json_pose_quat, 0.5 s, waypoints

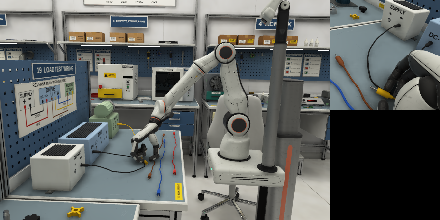R 499 166 -1, -19 32 -93, 86 51 0, 9, tips 25 45 154, 25 88 156, 9 62 105, -14 57 94, -30 55 85. Base. Camera 357 1267 467, 6 -98 -19, -100 -6 2
{"arm": {"position": [0.499, 0.166, -0.001], "rotation": [0.163, -0.487, -0.853, -0.095], "gripper": 0.009, "thumb": [0.025, 0.045, 0.154], "index": [0.025, 0.088, 0.156], "middle": [0.009, 0.062, 0.105], "ring": [-0.014, 0.057, 0.094], "little": [-0.030, 0.055, 0.085]}, "base": [0.000, 0.000, 0.000]}

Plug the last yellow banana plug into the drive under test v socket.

{"arm": {"position": [0.496, 0.165, -0.009], "rotation": [0.166, -0.487, -0.853, -0.092], "gripper": 0.006, "thumb": [0.024, 0.049, 0.155], "index": [0.024, 0.090, 0.157], "little": [-0.030, 0.056, 0.084]}}
